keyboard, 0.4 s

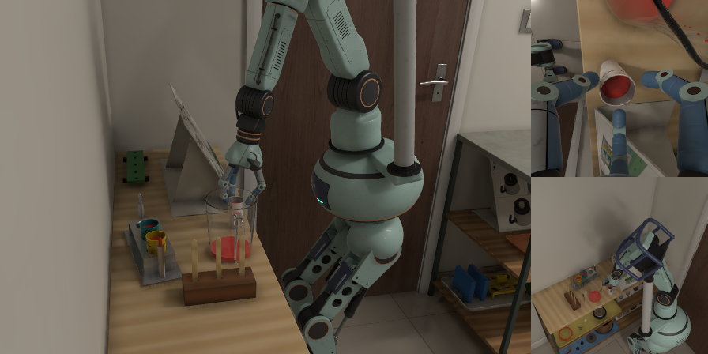R -56 610 1236, -17 98 -12, -96 -14 22, 56, tips 0 -35 146, 31 18 146, -32 18 147. Base. Camera 697, 1 41 91, 100 -3 0

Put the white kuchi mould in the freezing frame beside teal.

> f14 x14 thumb 0 6 0 index -3 -2 0 middle 4 -2 0
